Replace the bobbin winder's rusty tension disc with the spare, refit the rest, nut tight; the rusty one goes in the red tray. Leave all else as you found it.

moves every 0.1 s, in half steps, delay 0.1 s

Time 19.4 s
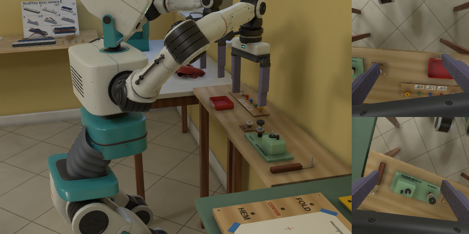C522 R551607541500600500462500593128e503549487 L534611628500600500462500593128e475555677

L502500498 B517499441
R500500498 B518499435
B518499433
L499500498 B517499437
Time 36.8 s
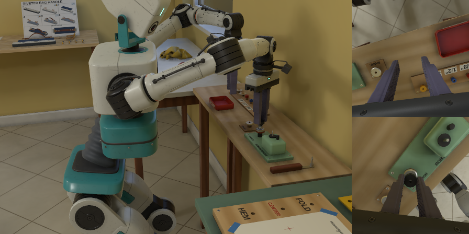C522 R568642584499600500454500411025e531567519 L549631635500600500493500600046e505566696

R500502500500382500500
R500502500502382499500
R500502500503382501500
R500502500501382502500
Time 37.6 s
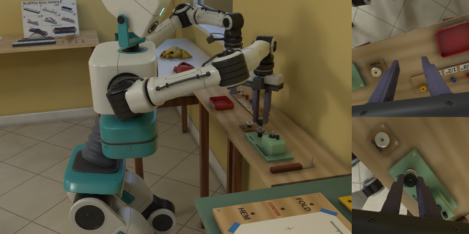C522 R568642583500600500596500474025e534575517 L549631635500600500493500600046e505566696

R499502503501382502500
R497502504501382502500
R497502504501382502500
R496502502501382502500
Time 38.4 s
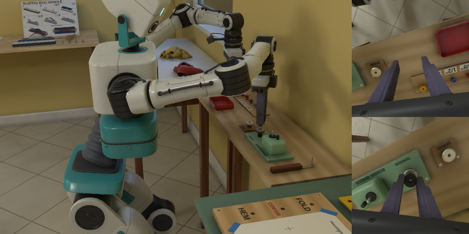C522 R569642584500600500505500600025e535581516 L549631635500600500493500600046e505566696

R496502500501384502500
R496502500501396502500
R496502500501414502511
R496502500499446503500
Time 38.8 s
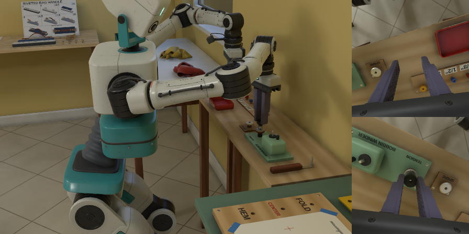C522 R568642584500600500434500575025e536583516 L549631635500600500493500600046e505566696

R496502500499474503500
R497502499501490502500
hold
R500500500500500500500
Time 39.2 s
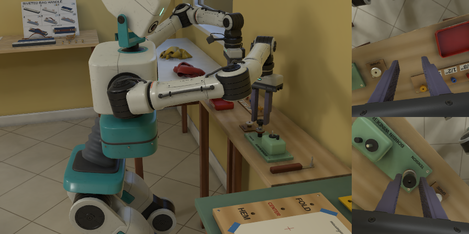C522 R568642584499600500425499566036e536584516 L549631635500600500493500600046e505566696

hold
hold
hold
R500500500500536500500
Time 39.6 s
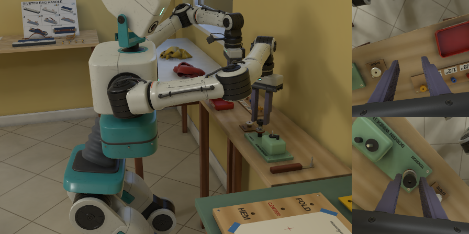C522 R568642584499600500425499566036e536584516 L549631635500600500493500600046e505566696

R500500500500572500500
R500500500500596500500e498488501
R500500500498610501500
R500498500498616501500
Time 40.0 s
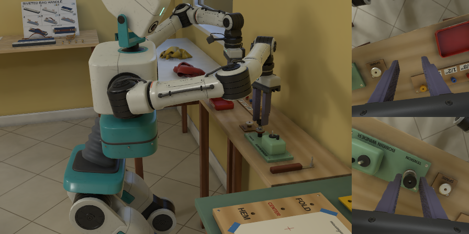C522 R568642584499600500484500599036e535582516 L549631635500600500493500600046e505566696

R500500500500618500500
R500500500500618500500e496488497
R500500500500618500500
R500498500500618500500
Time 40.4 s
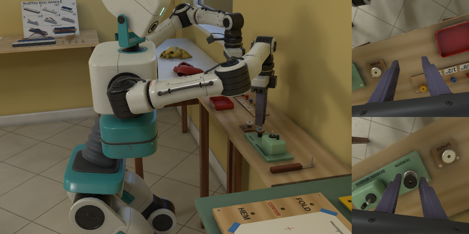C522 R568642584500600500567500574036e535579516 L549631635500600500493500600046e505566696

R500500500500616500500
R500500500500616500500e496484500
R500500500500618500500
R500500500500618500500
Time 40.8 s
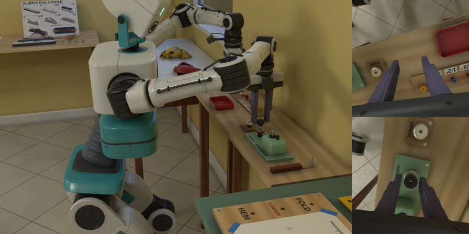C522 R568642584500600500600500506036e534576516 L549631635500600500493500600046e505566696

R500500500500618500500
R500500500498618501500e493478504
R500500500498616501500
R500498500500616500500
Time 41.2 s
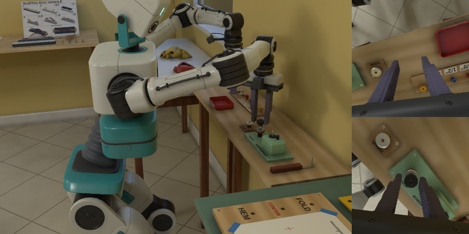C522 R568642584499600500567500426036e533572517 L549631635500600500493500600046e505566696

R500500500500618500500
R500500500500618500500
R500500500498618501500
R500500500498618501500e491476509
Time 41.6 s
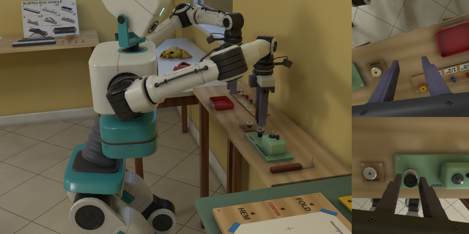C522 R568642584499600500485500401036e532569518 L549631635500600500493500600046e505566696

R500500500499618498500
R500500500499616498500
R500500500500614500500
R500500500500602500500
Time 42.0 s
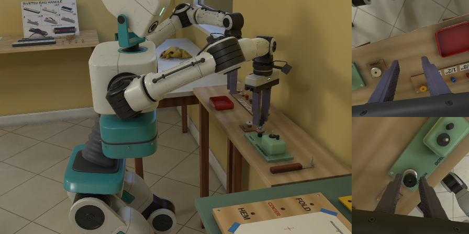C522 R568642584500600500409500459036e530564520 L549631635500600500493500600046e505566696

R500500500498584501464
R498500501499554503500
R500500500500522500500
R500498500502476499500
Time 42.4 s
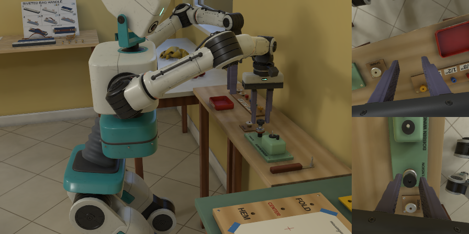C522 R568642584499600500400499500036e529562521 L549631635500600500493500600046e505566696

R500498500500434500500
R497500499500404500500
R497500499500390500500
R497500499500384500500e508516498
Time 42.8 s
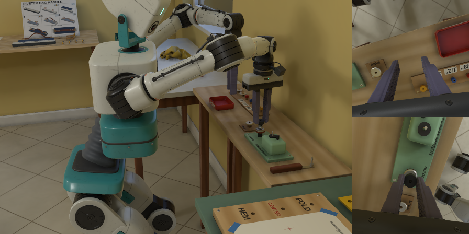C522 R568642584500600500414500449025e531566519 L549631635500600500493500600046e505566696

R500500500501382502500
R500500500501382502500
R500500500500382500500
R500500500500382500500
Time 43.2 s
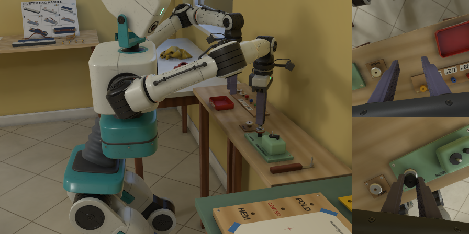C522 R568642584499600500486500401025e532570518 L549631635500600500493500600046e505566696

R500500500502382499500
R498500501502382499500
R498500501500382500500e504512498
R498500501501382502500
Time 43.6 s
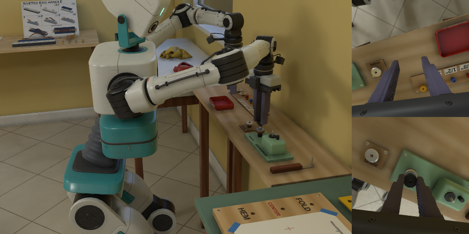C522 R568642583500600500568500427025e533574517 L549631635500600500493500600046e505566696

R498500501501382502500
R498500501501382502500
R498500501501384502500
R498500501501384502500
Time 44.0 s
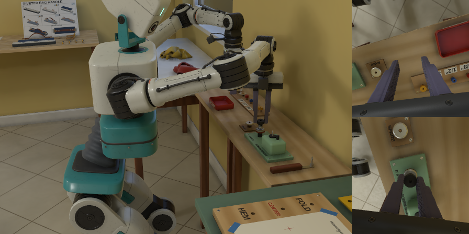C522 R568642583500600500598500518025e534577516 L549631635500600500493500600046e505566696

R496500502501382502500e502508499
R496500502501382502500
R496500502501382502500
R496500502501382502500
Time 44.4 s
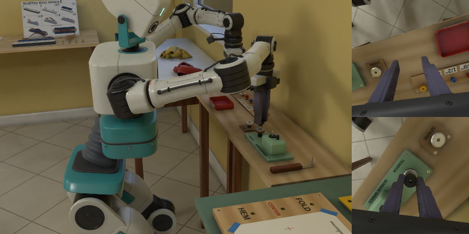C522 R568642583500600500548500588025e535580516 L549631635500600500493500600046e505566696

R496500502501382502500
R496500502501382502500
R496500500501384502500
R496500500501396502500e501506497
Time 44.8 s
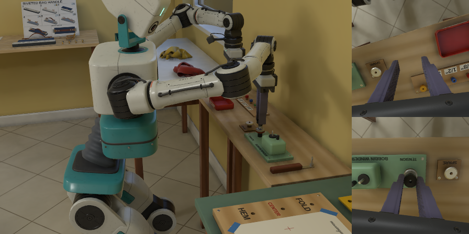C522 R568642584500600500472500596025e536583516 L549631635500600500493500600046e505566696

R496500500501416502511
R497500499501446502500
R497500499501472502500
hold
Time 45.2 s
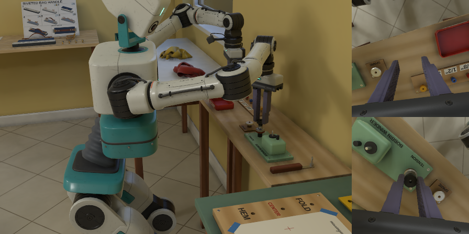C522 R568642584500600500427500568036e536583516 L549631635500600500493500600046e505566696

hold
hold
hold
hold
R500500500498534501500
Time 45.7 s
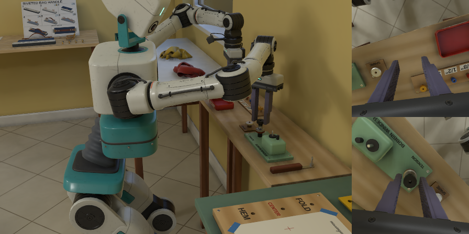C522 R568642584499600501425499567036e536583516 L549631635500600500493500600046e505566696

R500500500498572501500
R500500500500596500500
R500500500500610500500e496486497
R500500500500616500500
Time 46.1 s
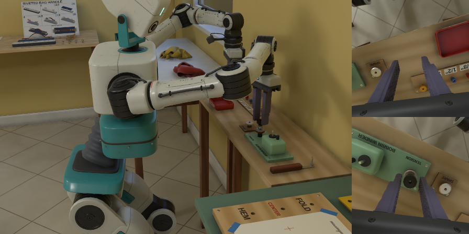C522 R568642584499600500484500599036e535582516 L549631635500600500493500600046e505566696

R500500500499618498500
R500500500500618500500
R500500500500618500500
R500500500498618501500
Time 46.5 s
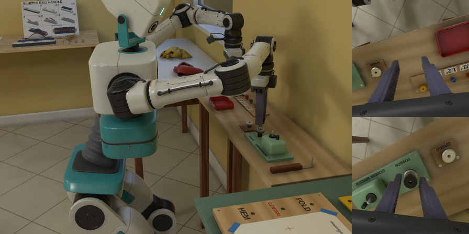C522 R568642583500600500567500574036e535580516 L549631635500600500493500600046e505566696

R498500501500616500500e496484502
R500500500500618500500
R500498500500618500500
R500500500500618500500
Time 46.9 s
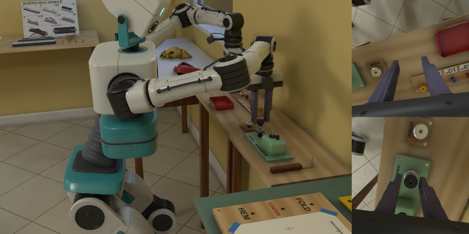C522 R568642583500600500600500506036e534577517 L549631635500600500493500600046e505566696

R500500500500618500500e494480501
R500500500500616500500
R500500500500616500500
R500500500500618500500
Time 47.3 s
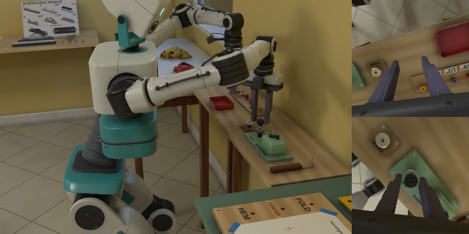C522 R568642584499600500559500419036e533573517 L549631635500600500493500600046e505566696

R500500500500618500500
R500498500500618500500
R500500500498618501500e491476509
R500500500498618501500
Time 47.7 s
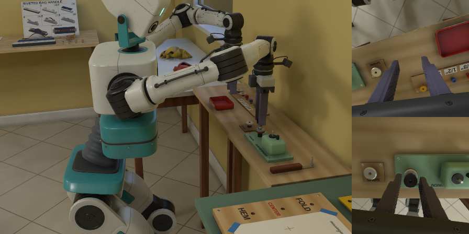C522 R568642583499600500474500404036e532569518 L549631635500600500493500600046e505566696

R501498502500618500500
R500500500500616500500
R499502498498614501500
R500500500498602501500
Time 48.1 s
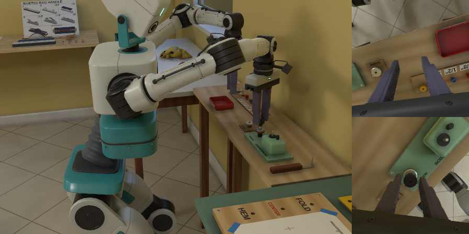C522 R568642583499600500414500450036e530565520 L549631635500600500493500600046e505566696

R500498500500584500464
R500498500500554500500
R500500500
R498502501500476500500
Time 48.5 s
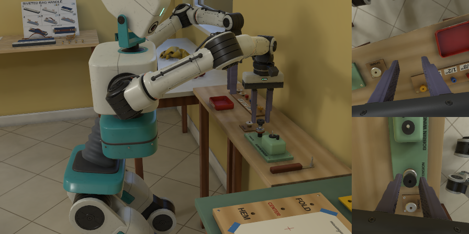C522 R568642584499600500400499500025e529562521 L549631635500600500493500600046e505566696

R498502501500434500500
R498502501500404500500
R498502501500388500500e508516493
R498500501500382500500
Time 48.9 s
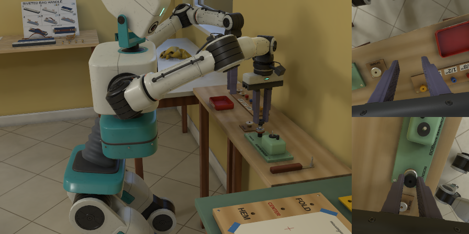C522 R568642584500600500414500450025e530565519 L549631635500600500493500600046e505566696

R498500501501382502500
R498500501501382502500
R498500501500380500500
R498502501500380500500
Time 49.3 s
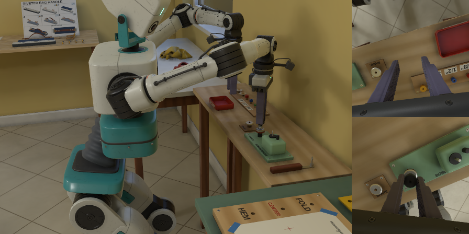C522 R568642584500600500496500400025e532570518 L549631635500600500493500600046e505566696

R498502501501382502500
R498502501501382502500e504516495
R498502501501382502500
R498502501501382502500
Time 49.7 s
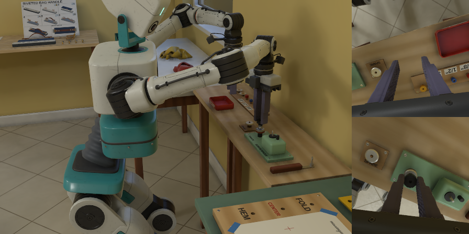C522 R568641584500600500568500427025e533574517 L549631635500600500493500600046e505566696

R498502501501382502500
R498502501501382502500
R498502501501384502500
R498502501501384502500e503508501
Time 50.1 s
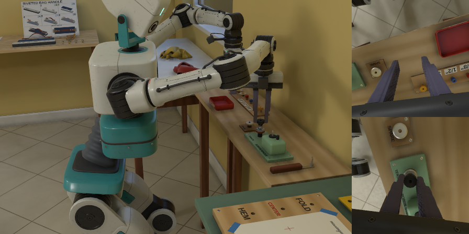C522 R568641584500600500598500518025e534578517 L549631635500600500493500600046e505566696

R498502501501382502500
R498502501501382502500
R498502501501382502500
R498502501501382502500
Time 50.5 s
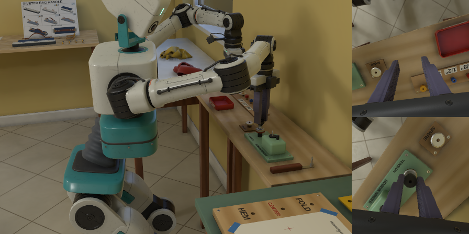C522 R568641584500600500558500582025e535580516 L549631635500600500493500600046e505566696

R498502501501382502500
R498502501501382502500
R498502501501384502500
R498502501500398500500
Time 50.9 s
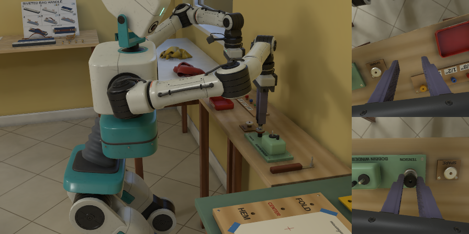C522 R568641584500600500462500593025e536583516 L549631635500600500493500600046e505566696

R498502501500416500511e500500500
R497502499501446502500
R497502499501472502500
hold
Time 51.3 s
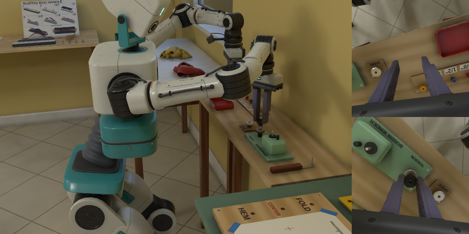C522 R568642584499600500427499569035e536583516 L549631635500600500493500600046e505566696

hold
hold
hold
hold
R501500502500534500500
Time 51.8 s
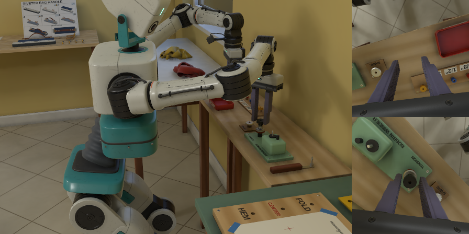C522 R568642584499600501428499569036e536583516 L549631635500600500493500600046e505566696

R501500502498572501500
R500500500498596501500
R500498500499610498500
R500498500499616498500
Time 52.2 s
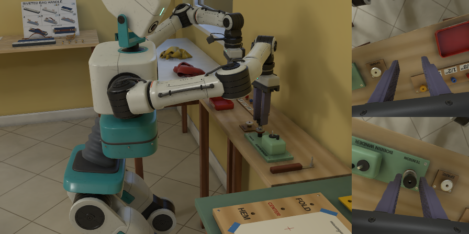C522 R568642584500600500484500599036e536582516 L549631635500600500493500600046e505566696

R500500500500618500500
R500502500500618500500e497488499
R500500500500618500500
R500498500500618500500
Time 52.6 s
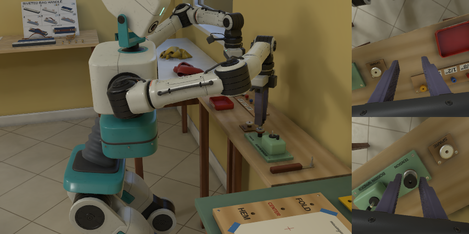C522 R568641584500600500575500566036e535579516 L549631635500600500493500600046e505566696

R500500500500618500500e496484500
R500500500500616500500
R500500500500616500500
R500500500500618500500
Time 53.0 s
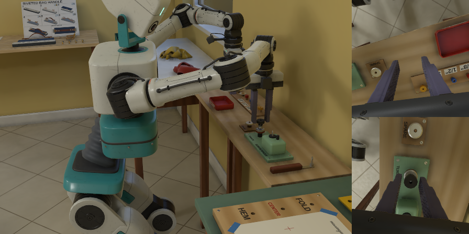C522 R568642584500600500599500484036e534576517 L549631635500600500493500600046e505566696

R500500500500618500500
R500500500500618500500e494480501
R500500500500618500500
R500498500500618500500
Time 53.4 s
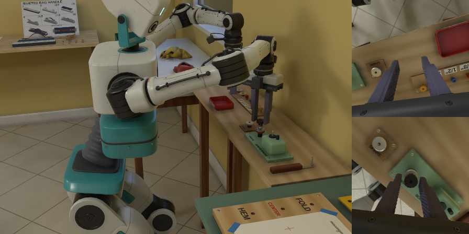C522 R568642584499600500549500413036e533573517 L549631635500600500493500600046e505566696

R500500500500618500500
R500500500500616500500
R500500500498616501500e492478507
R500500500498618501500
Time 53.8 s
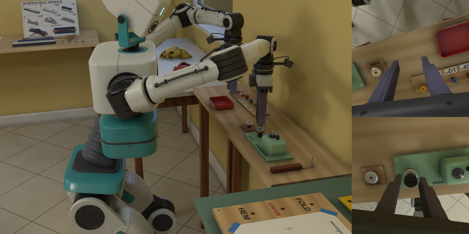C522 R568642583499600500474500404036e532569518 L549631635500600500493500600046e505566696

R501500502500618500500
R500500500500618500500
R500500500500614500500
R500500500498602501500
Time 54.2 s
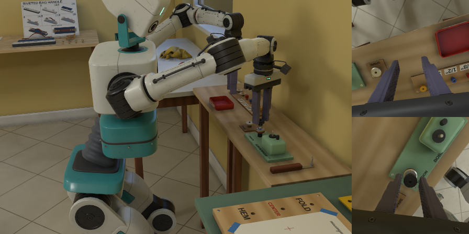C522 R568642584500600500405500468036e530565519 L549631635500600500493500600046e505566696

R500500500498584501464e491480512
R500500500500554500500
hold
R499500498500476500500
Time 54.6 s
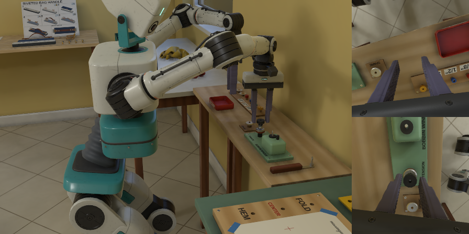C522 R568642584500600500400500501025e529562521 L549631635500600500493500600046e505566696

R497498499500434500500
R497498499500406500500
R497498499500388500500
R499498498500382500500
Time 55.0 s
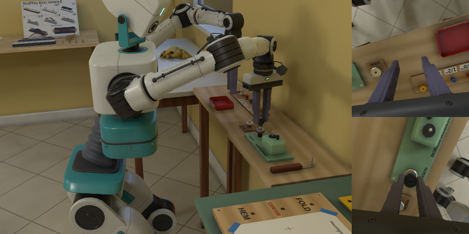C522 R568642584500600500420500441025e531566519 L549631635500600500493500600046e505566696

R499498498500380500500
R500498500500382500500
R500498500500382500500
R500498500500382500500e504514495
